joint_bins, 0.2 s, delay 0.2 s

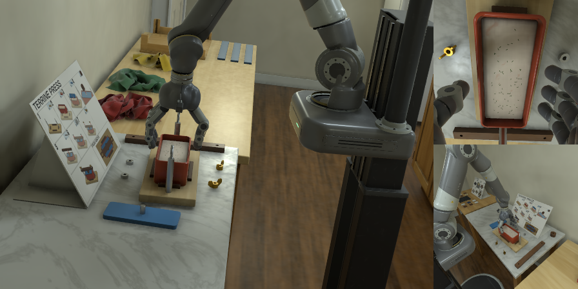R joints 20 25 21 128 -36 36 16, 478 -26 965, 1 -8 -100, 100 -4 2, 102, tips 0 -64 176, 30 61 178, 0 62 178, -30 62 179. Torso joints 840. Base. Camera 500 1676 1654, -7 -92 -38, -99 4 11

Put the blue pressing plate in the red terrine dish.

129 127 129 128 129 129 126 172 128 128 128 128 128 128 128 128 128 128 128 128 128 128 128 128
